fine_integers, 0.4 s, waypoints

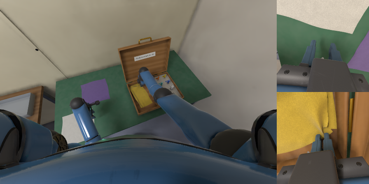R 648 -31 23, 10 5 -99, 92 37 11, 9. L 328 353 82, 0 0 -100, 93 36 0, 35. Base. Head 0 60. Camera 96 0 848, 50 0 -87, 0 -100 0
64846,-3114,2284,17291,25463,1491,861,32829,35346,8250,17749,25882,-6,3475,0,0,0,1,10516

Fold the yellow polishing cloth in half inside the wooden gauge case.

64706,-3156,4044,17283,25452,1491,1661,32867,35348,8232,17752,25885,-11,3475,-9,11,1,7,10510
